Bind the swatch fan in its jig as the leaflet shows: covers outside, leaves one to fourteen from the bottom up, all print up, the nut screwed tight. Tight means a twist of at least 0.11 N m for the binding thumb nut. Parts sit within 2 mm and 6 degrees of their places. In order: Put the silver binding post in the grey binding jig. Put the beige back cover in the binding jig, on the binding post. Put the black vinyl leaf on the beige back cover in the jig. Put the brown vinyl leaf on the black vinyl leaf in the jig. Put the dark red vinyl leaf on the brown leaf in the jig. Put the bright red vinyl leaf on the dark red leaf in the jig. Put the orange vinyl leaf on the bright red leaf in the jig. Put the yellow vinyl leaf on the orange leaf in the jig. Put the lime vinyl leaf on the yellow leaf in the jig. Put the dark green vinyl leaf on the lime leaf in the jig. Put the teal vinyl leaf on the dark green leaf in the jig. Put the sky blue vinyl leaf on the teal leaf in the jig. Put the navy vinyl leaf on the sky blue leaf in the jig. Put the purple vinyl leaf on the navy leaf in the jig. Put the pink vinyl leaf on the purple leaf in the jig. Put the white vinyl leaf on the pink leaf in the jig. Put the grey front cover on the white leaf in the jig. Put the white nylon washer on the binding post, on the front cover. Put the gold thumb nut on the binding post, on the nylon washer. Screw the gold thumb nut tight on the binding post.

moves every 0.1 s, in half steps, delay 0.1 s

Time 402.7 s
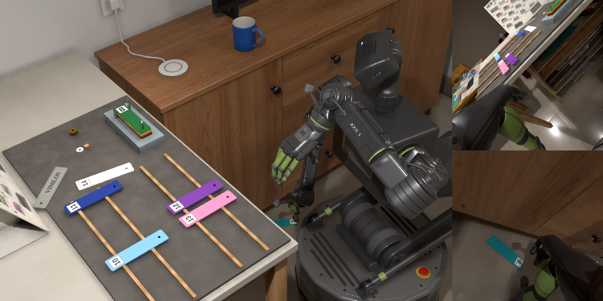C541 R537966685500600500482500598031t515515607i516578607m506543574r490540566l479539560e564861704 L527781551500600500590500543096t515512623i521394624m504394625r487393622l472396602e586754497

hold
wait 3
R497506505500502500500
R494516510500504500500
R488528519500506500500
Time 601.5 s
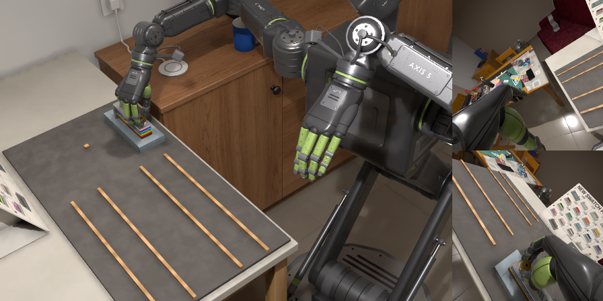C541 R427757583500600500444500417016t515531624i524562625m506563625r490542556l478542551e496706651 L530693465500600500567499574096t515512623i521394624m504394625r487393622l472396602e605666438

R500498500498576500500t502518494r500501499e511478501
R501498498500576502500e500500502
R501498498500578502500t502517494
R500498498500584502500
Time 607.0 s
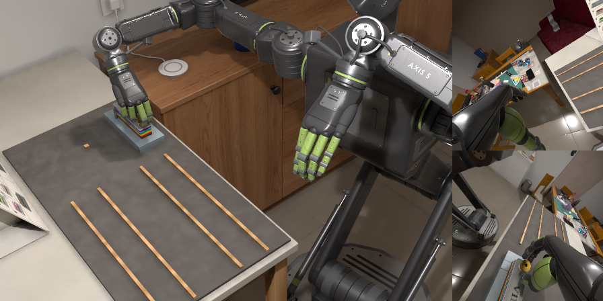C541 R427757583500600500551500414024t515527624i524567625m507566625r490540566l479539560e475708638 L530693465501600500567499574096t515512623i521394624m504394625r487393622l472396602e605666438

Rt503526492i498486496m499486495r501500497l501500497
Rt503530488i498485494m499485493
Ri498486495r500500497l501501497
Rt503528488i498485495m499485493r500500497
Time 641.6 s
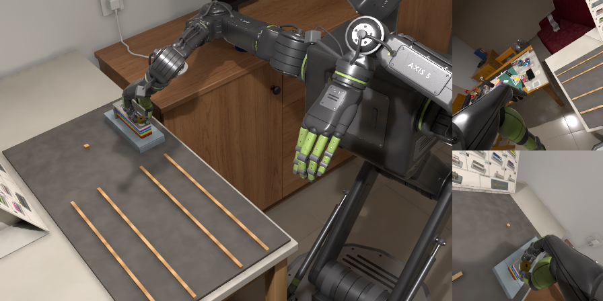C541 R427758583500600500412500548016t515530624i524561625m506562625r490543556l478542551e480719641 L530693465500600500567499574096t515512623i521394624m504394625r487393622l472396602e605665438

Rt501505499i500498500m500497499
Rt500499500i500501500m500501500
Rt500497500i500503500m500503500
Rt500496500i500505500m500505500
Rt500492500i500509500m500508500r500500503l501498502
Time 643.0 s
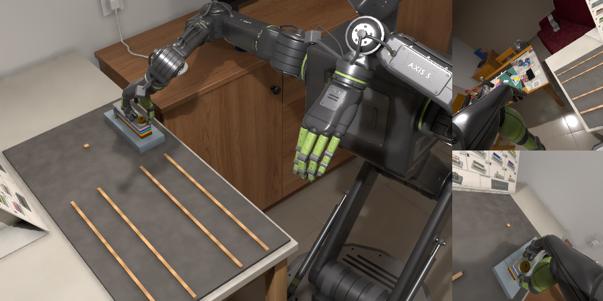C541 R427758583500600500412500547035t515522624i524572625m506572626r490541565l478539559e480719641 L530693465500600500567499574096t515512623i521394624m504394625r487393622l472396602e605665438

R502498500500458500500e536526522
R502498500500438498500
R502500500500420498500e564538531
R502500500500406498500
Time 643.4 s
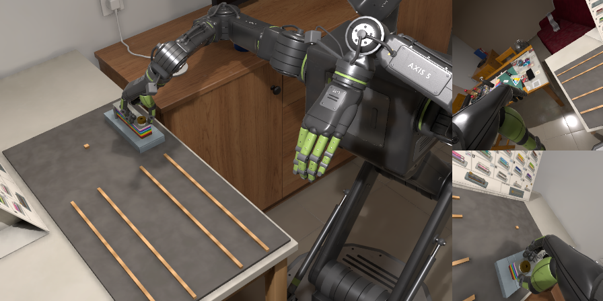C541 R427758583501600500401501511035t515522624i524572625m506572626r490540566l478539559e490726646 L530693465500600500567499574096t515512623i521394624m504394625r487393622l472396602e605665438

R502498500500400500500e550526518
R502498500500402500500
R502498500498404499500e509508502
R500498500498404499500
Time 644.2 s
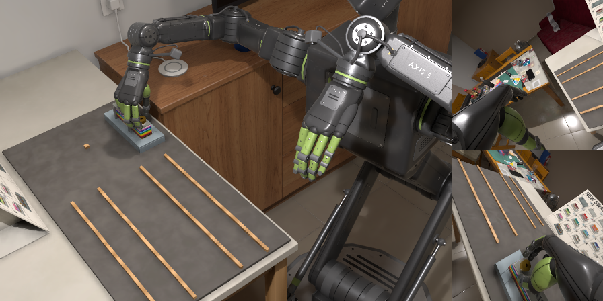C541 R427758583500600500480500402035t515522624i524572625m506572626r490540566l478539559e487726645 L530693465500600500567499574096t515512623i521394624m504394625r487393622l472396602e605666438

R501496498500404498500
R500496500500418500500
R502498500500436500500
R502498500500456500500
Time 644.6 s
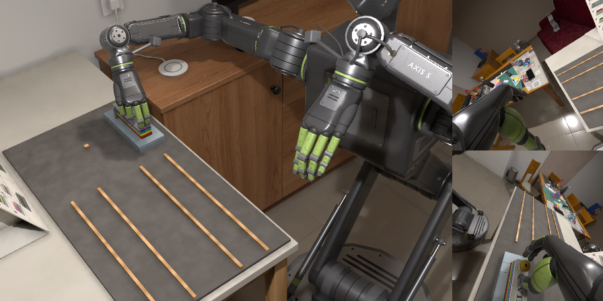C541 R427758583500600500539500408035t515522624i524572625m506572626r490540566l478539559e477719639 L530693465500600500567499574096t515512623i521394624m504394625r487393622l472396602e605665438

R502498501502476500500
hold
hold
R502498500500500500500
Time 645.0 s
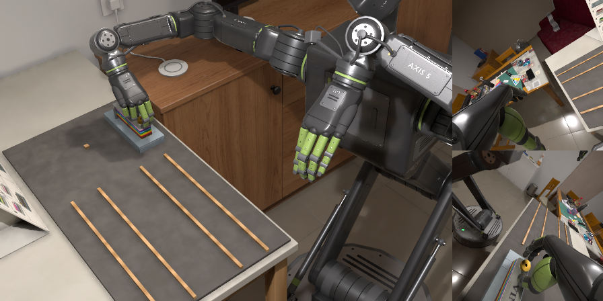C541 R427758583500600501558500419035t515522624i524572625m506572626r490540566l478539559e473716636 L530693465500600500567499574096t515512623i521394624m504394625r487393622l472396602e605666438

hold
hold
Rt500511500i500489500m500494499
hold
Rt500505500i500495500
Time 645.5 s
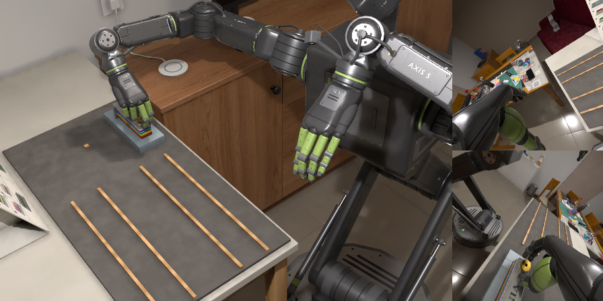C541 R427758583500600500558500419022t515529625i524564626m506568625r490540566l478539559e473716636 L530693465500600500567499574096t515512623i521394624m504394625r487393622l472396602e605665438

Rt500501500i500499500m500496500
Rt500499500m500496501
hold
Rt501506498i499496499m500499499l501500500
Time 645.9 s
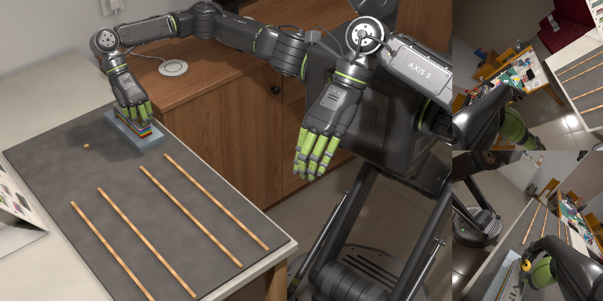C541 R427758583500600500558500419020t515528625i524564626m506563626r490540566l478539559e473716636 L530693465500600500567499574096t515512623i521394624m504394625r487393622l472396602e605665438

Rt502517495i499491498m500495497r500500498l501500498
R502498500500506500500t502521493i498489497m500492496r500500497
R501498498500516500500t502518494m500493497l501500497
R503498497500532502500t502518494i498489496m500492497r500500497
R504498499500552502500m500493497r500500497l501501498e535534526
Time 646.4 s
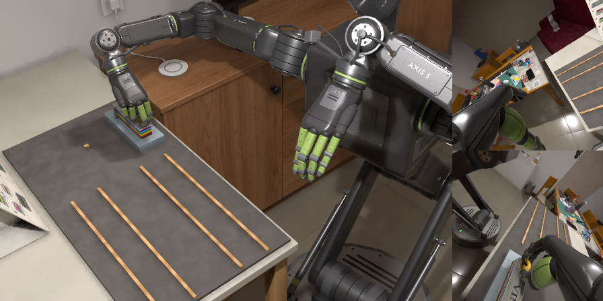C541 R427758583500600501551500414016t514532624i524563626m506563625r490540563l479539557e476718638 L530693465501600500567499574096t515512623i521394624m504394625r487393622l472396602e605665438

R502498500500570502500t502513496i499491497m500495498l500500498
R502498500500584502500t503512497i499492498r500500497l500500498
R502498500500590502500i499493498l500500498e562536534
R501498498499592502500m500496499r500501497l500501498
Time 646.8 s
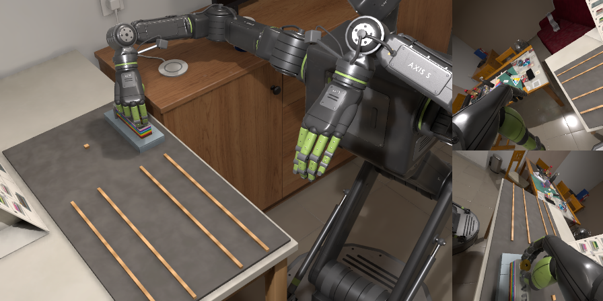C541 R427758583500600501498501400016t514531624i524563625m506563625r490540560l479539554e487726645 L530693465501600500567499574096t515512623i521394624m504394625r487393622l472396602e605665438

R501498498499594502500t503514496l500501498e553524524
R502498500500594502500t504515495i498492497m499495498r500501498
R501498498500594502500t504516495i498491497r500501498l500501499e531502515
R501498498500592502500t504515496l500501499
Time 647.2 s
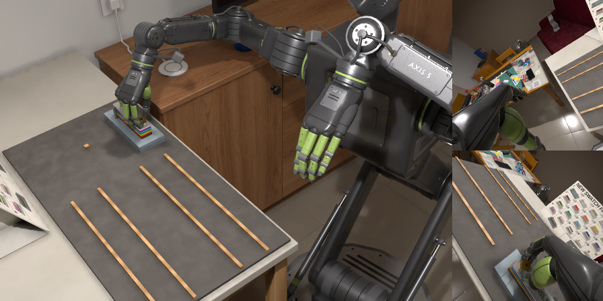C541 R427758583501600501434501425016t514531624i524563625m506563625r490541558l478540552e497728649 L530693465500600500567499574096t515512623i521394624m504394625r487393622l472396602e605665438

R500498498500594502500t503516495r500501499e494492500
R499498496500594502500i498490497r500502499l500501499
R499496496500588502500e457480484
R500496498500578502500t504516495
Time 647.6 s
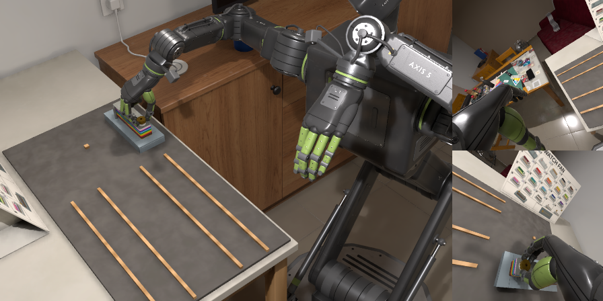C541 R427758583501600501403501476016t514531624i524563625m505562624r490542556l478542551e495726649 L530693465500600500567499574096t515512623i521394624m504394625r487393622l472396602e605665438

R500496498500562502500
R500496500500542502500
R500498500502524500500
R500498500502510500500t504513496i499491497m501496499
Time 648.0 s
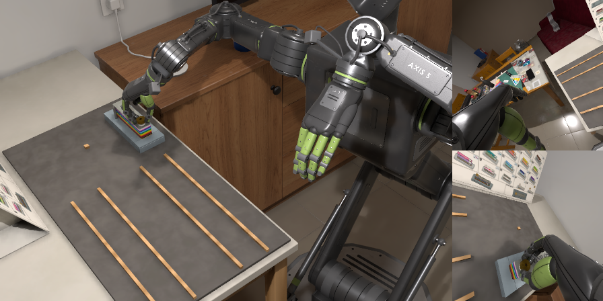C541 R427758583500600500403500523016t514531624i524563625m505562624r490543556l478542551e486722645 L530693465501600500567499574096t515512623i521394624m504394625r487393622l472396602e605665438

Rt503511497i499492498m501497499
hold
Rt503511497
Rt501505499i499496499m500499500
Rt500501500i500500499m499500500
Rt500498500i500502500m500502500
Rt500496500i500504500m500504500
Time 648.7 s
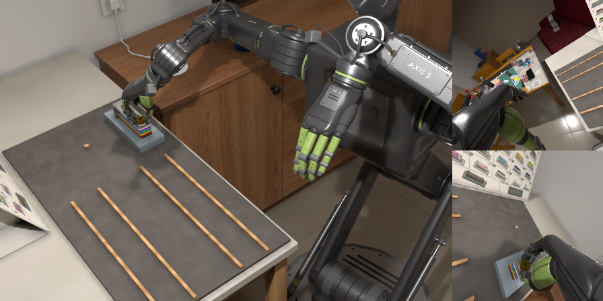C541 R427758583500600501404500527019t514529624i524564625m506563625r490543556l478542551e485721644 L530693465500600500567499574096t515512623i521394624m504394625r487393622l472396602e605665438

Rt500492500i500509500m500509500r500499502l500499501
Rt501492500i500507500m500507500r500497503l501497503
Rm500505500r500498506l501497505
Rt501498500r500499504l501498506
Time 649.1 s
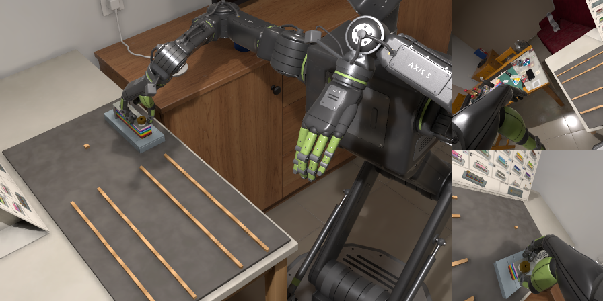C541 R427758583500600501404500527035t515521624i524572625m506571625r490540559l478539553e485721644 L530693465501600500567499574096t515512623i521394624m504394625r487393622l472396602e605665438

Rt500501500r500500503
Rt500501500i499500500r500500502
Rr500500502l500500502
Rr500500502
R502498500500494500500r500500502
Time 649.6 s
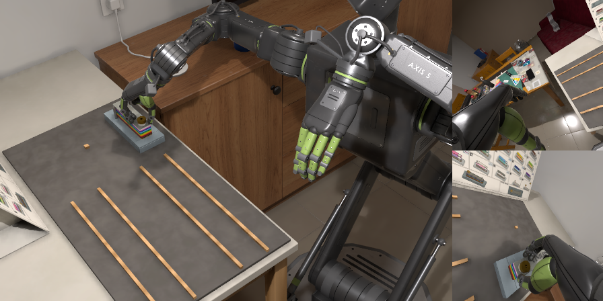C541 R427758583500600501404500527035t515522624i523572625m506572625r490541563l478539559e485721644 L530693465500600500567499574096t515512623i521394624m504394625r487393622l472396602e605665438

R502498500500484500500r500500502l500500501e514512507
R502498500500464498500r500500502
R504498499500444498500
R504498499500426498500e551528522
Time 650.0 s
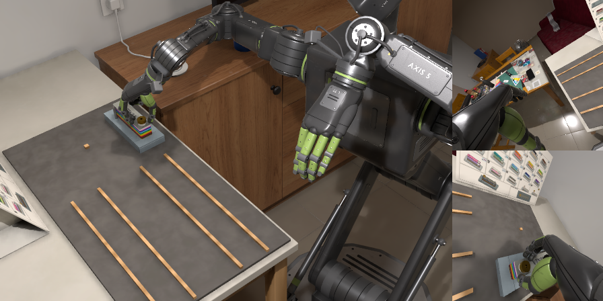C541 R427758583501600501400501507035t515522624i523572625m506572625r490540565l478539559e488723646 L530693465500600500567499574096t515512623i521394624m504394625r487393622l472396602e605665438

R502498500500412498500
R501498498498408500500e536518514
R502498500498416500500
R500496500498432500500e502506500
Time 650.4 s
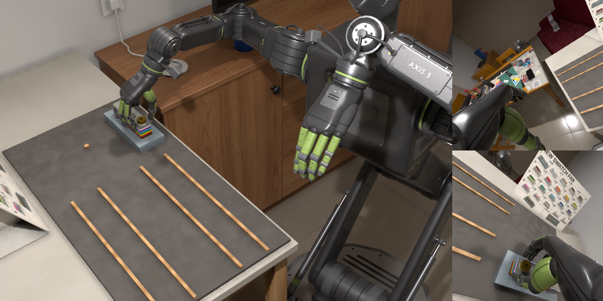C541 R427758583500600501420501441035t515522624i523572625m506572625r490541566l478539560e497728650 L530693465500600500567499574096t515512623i521394624m504394625r487393622l472396602e605665438

R500496498500452500500
R501498498500472500500
R502498500500488500500
R502498500
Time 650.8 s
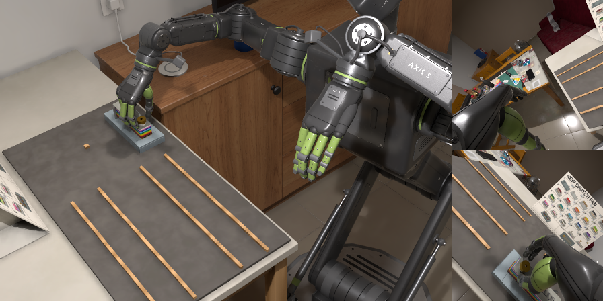C541 R427758583500600500436500423035t515522624i523572625m506572625r490541566l478539560e496728649 L530693465500600500567499574096t515512623i521394624m504394625r487393622l472396602e605665438

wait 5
Rt500505500i500495500m500496500
hold
Rt500505500i500495500m500496500
Rt500504500i500495500m500495500
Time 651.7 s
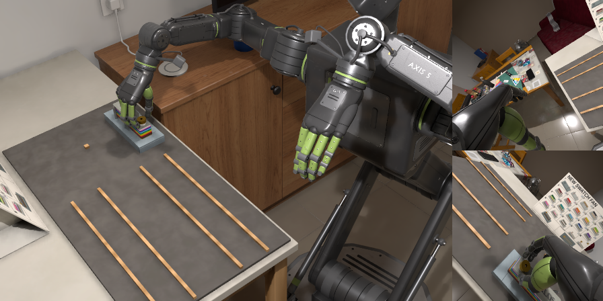C541 R427758583500600500436500423027t515526624i523568625m506568625r490541566l478539559e496728649 L530693465500600500567499574096t515512623i521394624m504394625r487393622l472396602e605665438

Rt500504500i500495500
Rt500504500i500495500m500495500
Rt500502500i500494500m500495500
Rt500499500i500499500m500495500
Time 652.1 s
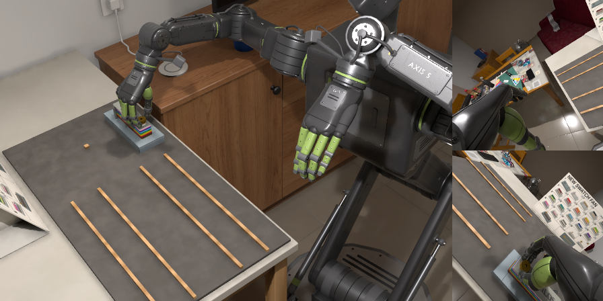C541 R427758583500600500436500423020t515529625i524563626m506564625r490541566l478539560e496728649 L530693465500600500567499574096t515512623i521394624m504394625r487393622l472396602e605665438

Rt500505499i500498499m500499499
Rt501511497i499496498m500498498r500500498l501501498
Rt501515496i499494498m500497498r500500497
Rt501511497i499495498l501501497
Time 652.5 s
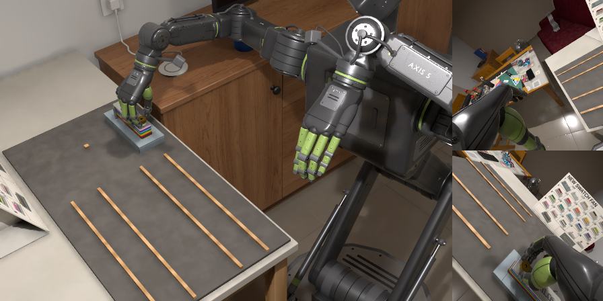C541 R427758583500600500436500423018t515530624i524562625m506563625r490541565l479539559e496728649 L530693465500600500567499574096t515512623i521394624m504394625r487393622l472396602e605665438

Rm500495498r500500497
Ri499494498r500500497l500500498
Rt500511497l500500498
Rr500500497l500500498
Rl500501498
Rt501518495i499491498m499492497r500500497l500501498
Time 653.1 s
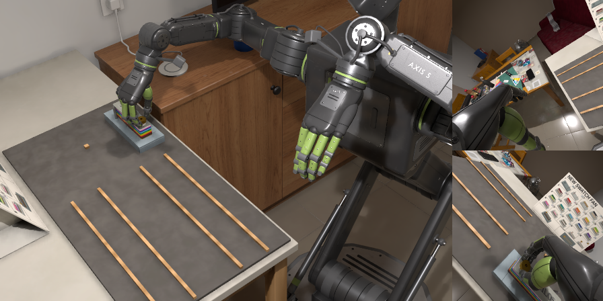C541 R427758583500600500436500423017t515530624i524562625m506563625r491540559l479540554e496728649 L530693465500600500567499574096t515512623i521394624m504394625r487393622l472396602e605665438

Rt502523492i498488497m499489496r499501498l500501498
R501498498500502500500t502524491i498488496m499489495l500501498
R501498498500506500500t502525491i498487495m500488495r500501499
R502498500500512500500i498486495r500501499
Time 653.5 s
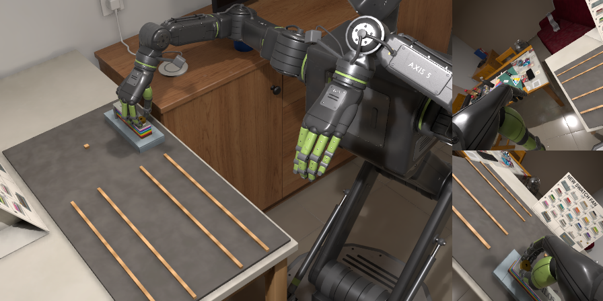C541 R427758583500600500435500424015t515531624i524561626m505562625r490541558l478541552e496728649 L530693465500600500567499574096t515512623i521394624m504394625r487393622l472396602e605665438

R502498500500520500500t503525490m500488495r500501499l500500499
R501498498500524502500t503526490e504504501
R500498498500526502500
R500498498500528500500
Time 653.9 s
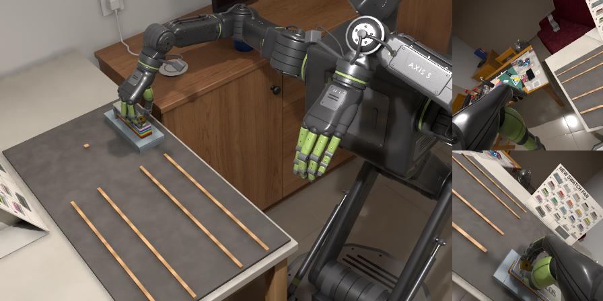C541 R427758583500600500425500434014t514532624i525560625m506562625r490542557l478542551e497728649 L530693465500600500567499574096t515512623i521394624m504394625r487393622l472396602e605666438

R501498498500528500500
R501498498500528500500
R500498500500528500500t507525490r500501499
R500498500500528502500t507519493i497490496m500490496e498502499
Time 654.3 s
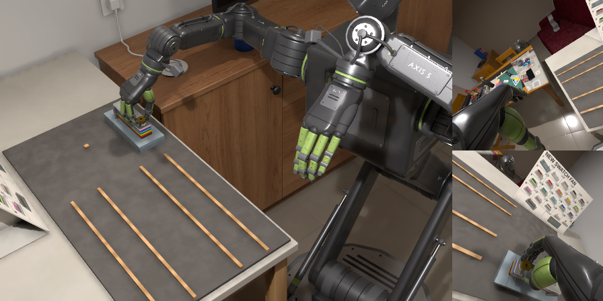C541 R427758583500600500411500454014t512532624i525560625m506562625r490542556l478541551e497727650 L530693465500600500567499574096t515512623i521394624m504394625r487393622l472396602e605666439

R501498498500528502500t508521493i497489496
R501498498500528500500t508523492i496488496m500488495
R501498498502526500500t508527490i496487495m499487494
R500498500502526500500t509528489i496486494m499486494
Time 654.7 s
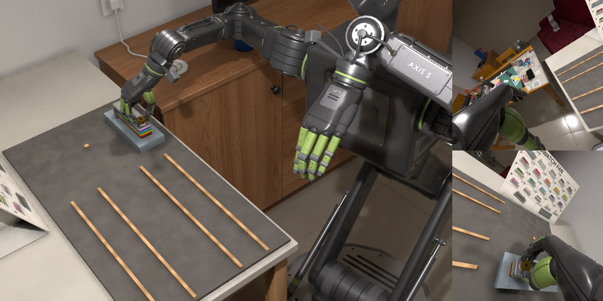C541 R427758583500600500404500473015t512531624i524560625m506562625r490543556l478541551e495726649 L530693465500600500567499574096t515512623i521394624m504394625r487393622l472396602e605665438

R500498500500528500500
R502498500500524500500t510528489
R502496500500516502500
R500496500500508502500
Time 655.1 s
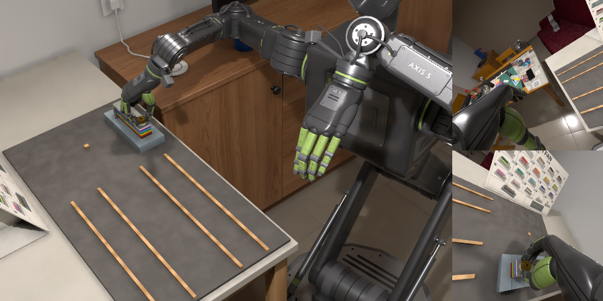C541 R427758583500600500401500489014t512532624i524560625m506562625r490543556l478541551e493725648 L530693465500600500567499574096t515512623i521394624m504394625r487393622l472396602e605665438

R500496500500504500500
Rt512528489i497486495
hold
hold
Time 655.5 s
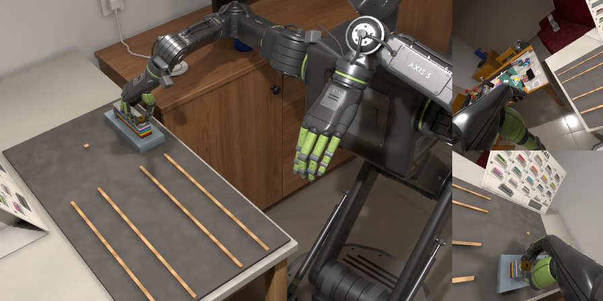C541 R427758583500600500400500490014t512531624i524560625m506562625r490543556l478541551e493725648 L530693465500600500567499574096t515512623i521394624m504394625r487393622l472396602e605665438

hold
hold
Rt512529488
R502498500
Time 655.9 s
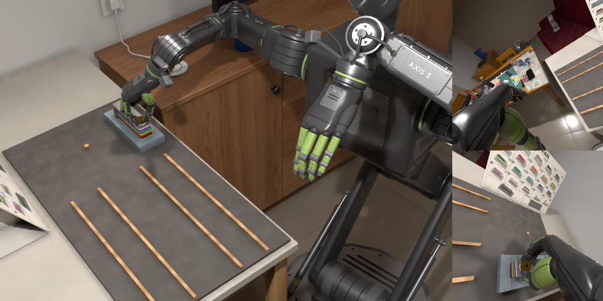C541 R427758583500600500400500490015t513531624i524560625m506562625r490543556l478541551e493725648 L530693465500600500567499574096t515512623i521394624m504394625r487393622l472396602e605665438

Re500506498
hold
hold
Rt509522492i498488496m500489495
